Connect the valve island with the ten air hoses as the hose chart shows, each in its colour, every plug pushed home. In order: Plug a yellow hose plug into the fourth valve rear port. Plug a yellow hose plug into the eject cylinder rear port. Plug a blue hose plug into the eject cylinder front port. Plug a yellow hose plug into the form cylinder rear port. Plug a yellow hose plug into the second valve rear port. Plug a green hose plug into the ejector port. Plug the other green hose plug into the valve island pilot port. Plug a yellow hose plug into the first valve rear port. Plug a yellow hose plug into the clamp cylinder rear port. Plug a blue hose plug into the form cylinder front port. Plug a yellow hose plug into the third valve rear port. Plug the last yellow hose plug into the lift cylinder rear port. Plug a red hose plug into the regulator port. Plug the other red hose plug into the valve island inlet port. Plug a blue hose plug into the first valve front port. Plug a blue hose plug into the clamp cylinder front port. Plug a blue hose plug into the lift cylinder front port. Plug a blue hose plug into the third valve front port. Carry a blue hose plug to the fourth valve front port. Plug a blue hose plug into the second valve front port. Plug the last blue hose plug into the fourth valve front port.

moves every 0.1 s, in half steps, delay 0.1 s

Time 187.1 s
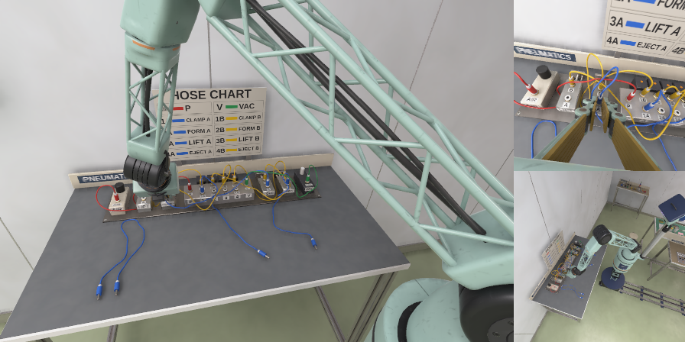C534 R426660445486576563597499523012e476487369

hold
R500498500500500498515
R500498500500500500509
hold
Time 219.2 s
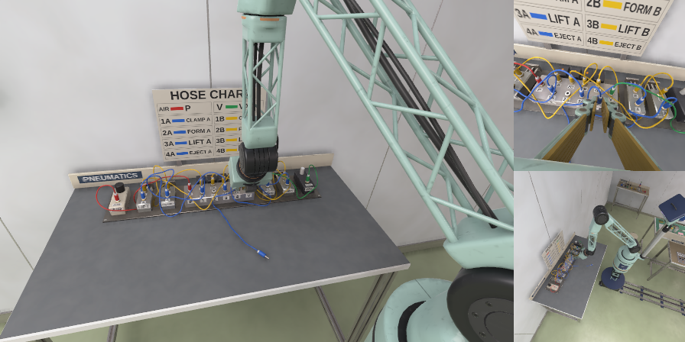C534 R492655456485576564597500523012e511473395

R484496523
R491498512
hold
hold
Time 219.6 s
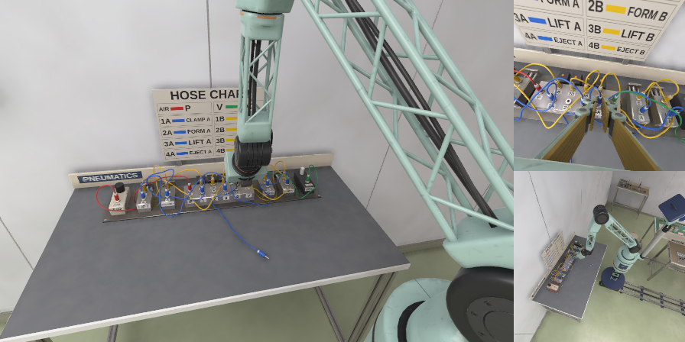C534 R490654460485576563597500523012e512473395

hold
R487502503
R474506504
R479518503
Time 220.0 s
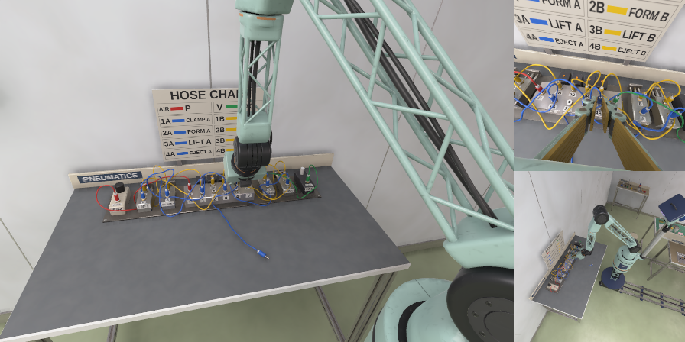C534 R488654460485576563597500523012e511473395

R492524500
R499518498
R501504494
R504498482
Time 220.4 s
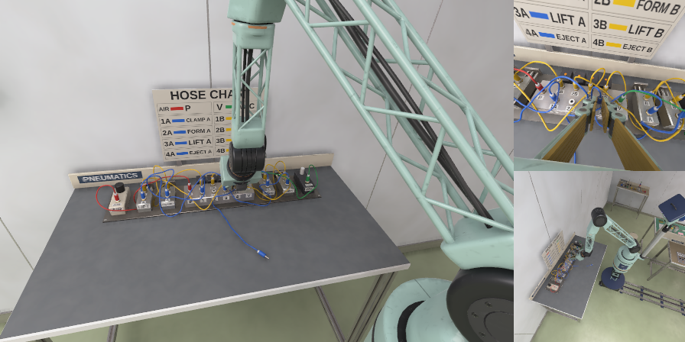C534 R486658460485576564597500523012e508477396

R505500470
R502500464
R498500465
R496504472
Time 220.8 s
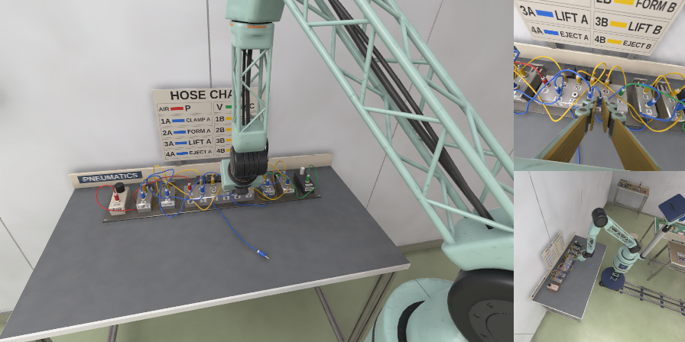C534 R487658454485576564597500523012e506476394

R498508481
R499512485
R500514484
R500514484
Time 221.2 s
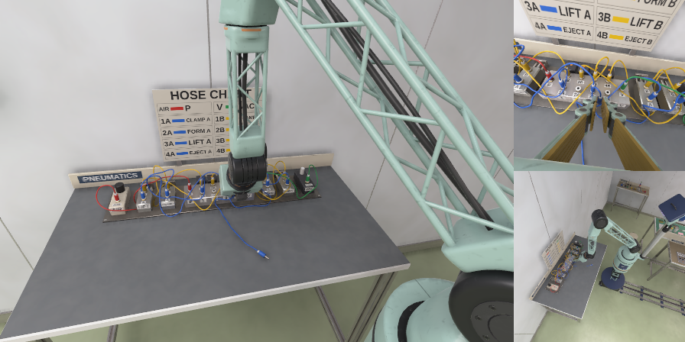C534 R486660450485576564597500523012e503477392

R500508484
R500490492
R500472500
R504464509
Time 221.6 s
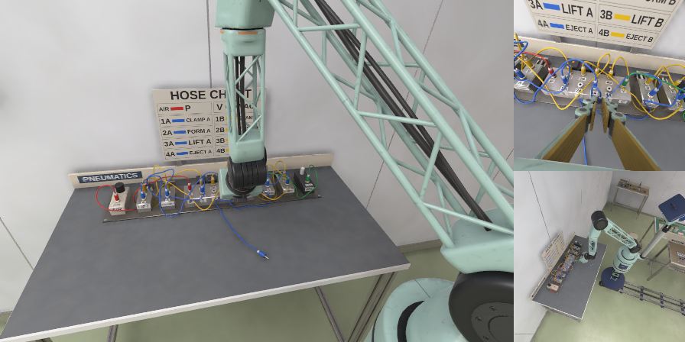C534 R486659447485575564597500523012e501478391

R508466520
R511480540
R514496555
R512502552
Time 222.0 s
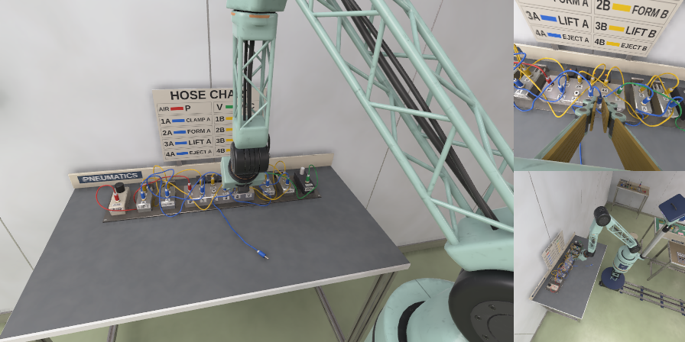C534 R488654453485576563597500523012e507472390

R510502537
R506500518
hold
hold
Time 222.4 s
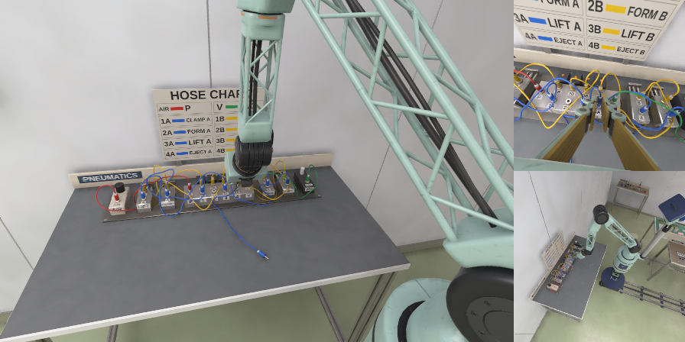C534 R490654460485576563597500523012e512473395

hold
R498506500
R498512500500500498500
R498518500
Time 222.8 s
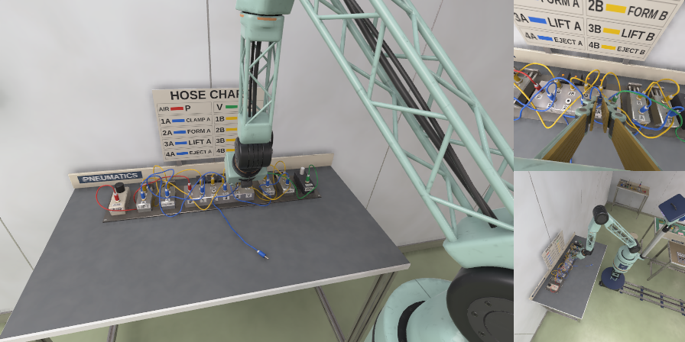C534 R490655460485576563597500523012e511473395

R500518500
R500512500
hold
hold
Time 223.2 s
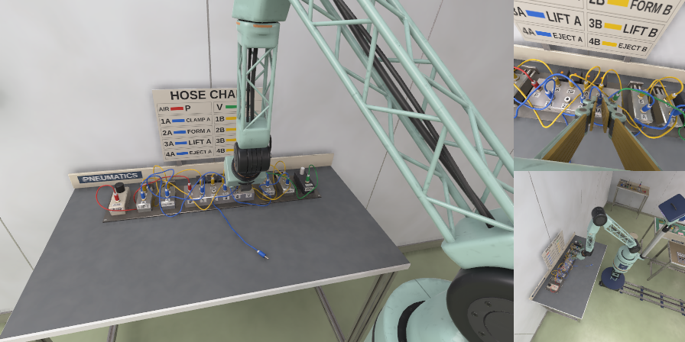C534 R489658460486575564597499523012e509476397

R500490500
R498480500
R488482499
R478496497
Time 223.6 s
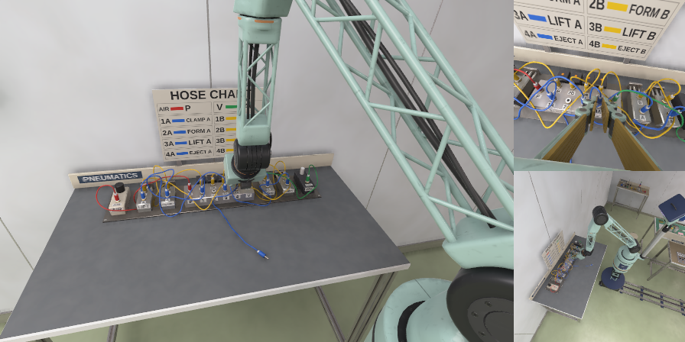C534 R489655460486576564597499523012e510474396

R481512495
R491520494
R497516493
R500506490
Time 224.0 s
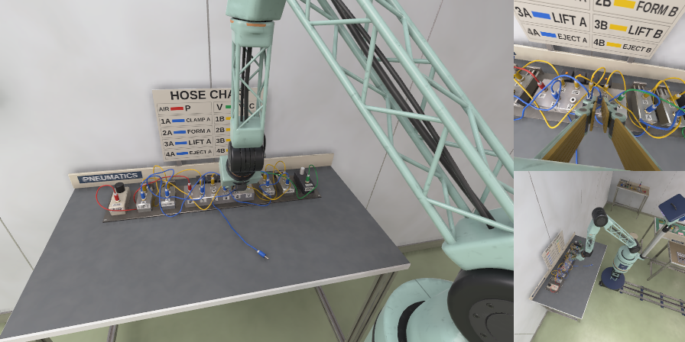C534 R486658459486576564597499523012e507476395

R501500478
R500500467
R498502465
R498506465
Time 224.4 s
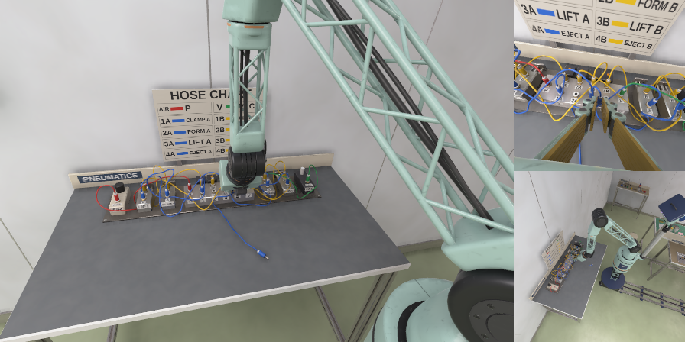C534 R486658453485576564597499523012e505476393

R499510463
R500510457
R503506451
R505502454
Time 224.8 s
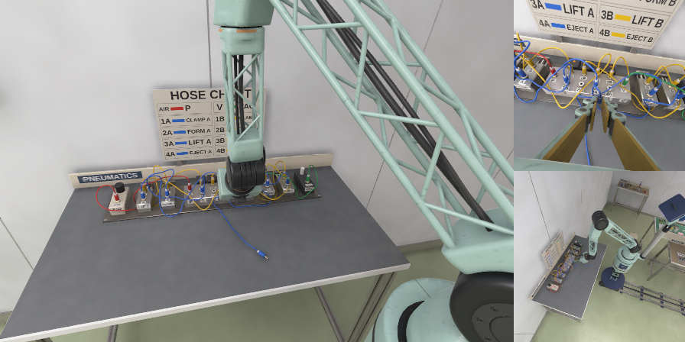C534 R486660444485576564597499523012e500478390

R505490470
R503478495
R502470517
R504468536
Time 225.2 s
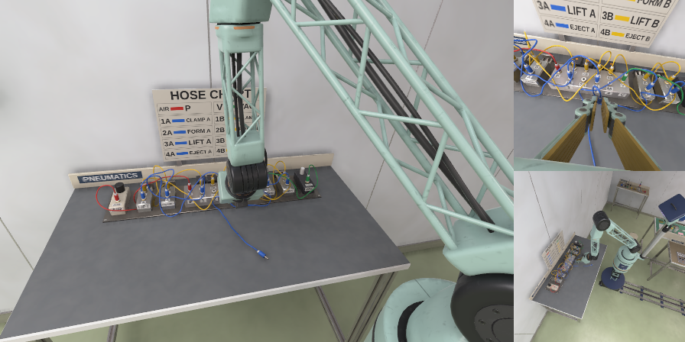C534 R487657440486575564597499523012e498476386

R511482566
R513496591
R512504581
R508502551
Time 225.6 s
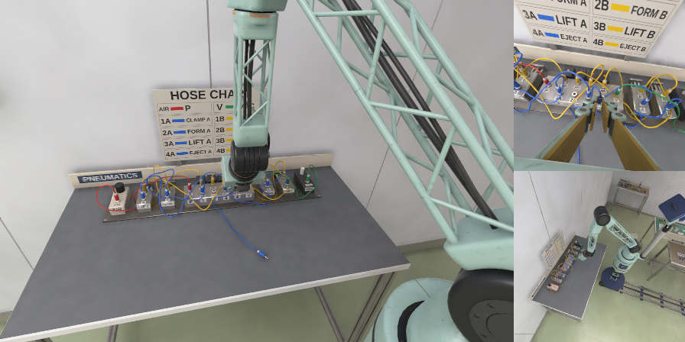C534 R489654455487577563597499522012e508472391

R505500524
hold
hold
R500498498502500500500
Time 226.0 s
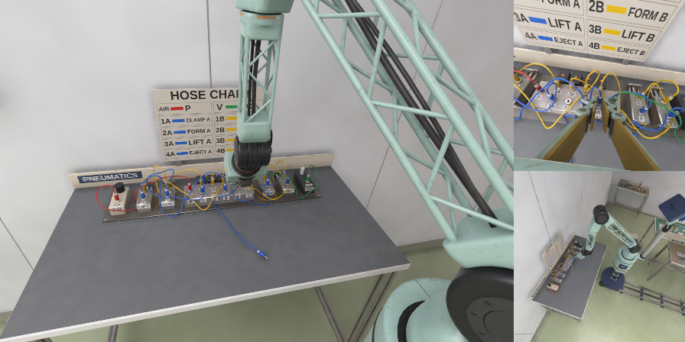C534 R489654460486576563597499523012e512473395

R500500500
hold
R498502500
R488504497
R478510497498500501500
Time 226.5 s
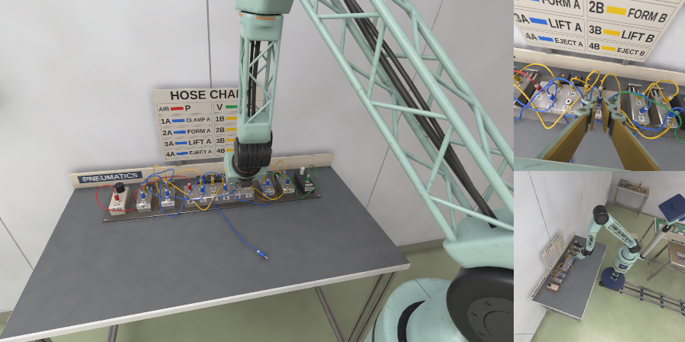C534 R489654460485576564597499523012e511473395

R481518495
R491522494
R497514493
R500504490
